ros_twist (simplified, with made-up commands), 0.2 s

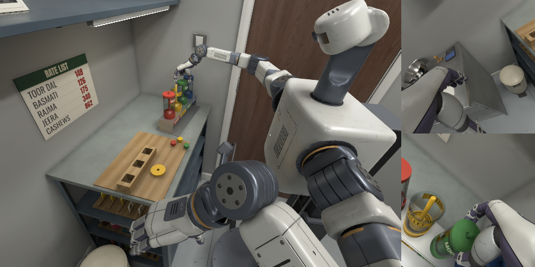R 528 -662 1086, 2 1 -100, 100 -9 2, 58, tips 13 9 124, 23 81 125, 7 83 125, -10 43 56, -22 42 51. L 397 315 1185, 0 0 -100, -100 0 0, 96, tips 15 12 123, 21 -106 124, 4 -106 125, -13 -107 122, -28 -104 102. Base. Camera 350 499 1589, 2 -79 -61, -99 -9 7

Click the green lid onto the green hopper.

right_twist: {linear: {x: 0.000, y: 0.000, z: 0.012}, angular: {x: 0.00, y: 0.00, z: 0.00}}
right_gripper: {position: 0.043}
right_thumb: {thumb_x: 0.000, thumb_y: 0.000, thumb_z: 0.000}
right_index: {index_x: 0.000, index_y: 0.000, index_z: 0.000}
right_middle: {middle_x: 0.000, middle_y: 0.000, middle_z: 0.000}
right_ring: {ring_x: 0.000, ring_y: 0.000, ring_z: 0.000}
right_little: {little_x: 0.000, little_y: 0.000, little_z: 0.000}
left_twist: {linear: {x: 0.000, y: 0.000, z: 0.000}, angular: {x: 0.00, y: 0.00, z: 0.00}}
left_gripper: {position: 0.096}
left_thumb: {thumb_x: 0.000, thumb_y: 0.000, thumb_z: 0.000}
left_index: {index_x: 0.000, index_y: 0.000, index_z: 0.000}
left_middle: {middle_x: 0.000, middle_y: 0.000, middle_z: 0.000}
left_ring: {ring_x: 0.000, ring_y: 0.000, ring_z: 0.000}
left_little: {little_x: 0.000, little_y: 0.000, little_z: 0.000}
cmd_vel: {linear: {x: 0.000, y: 0.000}, angular: {z: 0.00}}
